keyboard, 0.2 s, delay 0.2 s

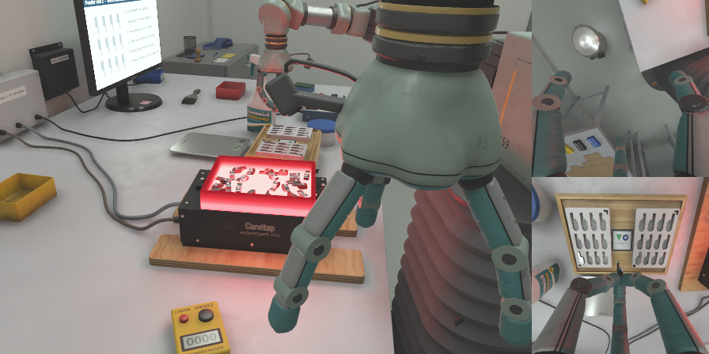R 30 329 1109, 0 100 0, -66 0 -75, 0, tips 0 -9 145, 6 5 146, -6 2 145. L 89 191 233, 0 100 0, 5 0 100, 142, tips 0 82 147, 71 -41 147, -71 -41 147. Base. Camera 517, 1 45 89, 100 -2 0

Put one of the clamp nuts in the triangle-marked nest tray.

R> d25 f32 w12 q1 l1 L> d1
